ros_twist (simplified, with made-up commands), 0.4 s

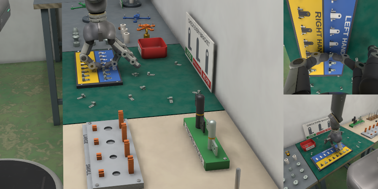R 491 -6 803, 5 0 -100, 100 7 5, 9, tips 0 -17 158, 30 116 164, 0 15 160, -30 119 162. Camera 521 -1571 1446, 6 90 -43, 100 -8 -2

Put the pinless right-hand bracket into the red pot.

twist: {linear: {x: 0.001, y: -0.005, z: 0.028}, angular: {x: 0.00, y: 0.00, z: -0.04}}
gripper: {position: 0.009}
thumb: {thumb_x: 0.000, thumb_y: 0.000, thumb_z: 0.000}
index: {index_x: 0.000, index_y: 0.003, index_z: -0.005}
middle: {middle_x: 0.000, middle_y: 0.000, middle_z: 0.000}
ring: {ring_x: 0.000, ring_y: 0.008, ring_z: -0.008}
